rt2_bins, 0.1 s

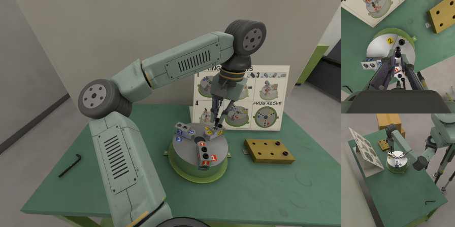R 617 -63 190, 0 0 -100, -38 -92 0, 14. Base. Camera 240 20 485, 76 18 -63, 23 -97 0

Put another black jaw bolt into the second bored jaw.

0 128 128 126 128 128 128 236 128 128 128
